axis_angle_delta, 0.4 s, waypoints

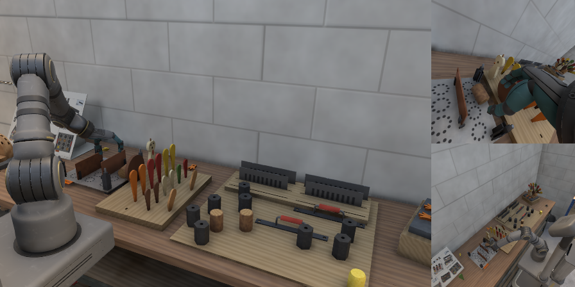R 512 194 144, 30 7 -95, 61 -78 13, 55, tips 12 6 104, 18 73 105, 4 73 105. Base. Camera -413 -654 657, 84 38 -38, 42 -91 1

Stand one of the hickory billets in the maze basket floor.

position: 2.5 -1.4 -1.5; rotation: 0.24 -0.36 -0.90 26.4; gripper: 5.5; thumb: 0.0 0.0 0.0; index: 0.0 0.0 0.0; middle: 0.0 0.0 0.0
base: 0.0 0.0 0.0
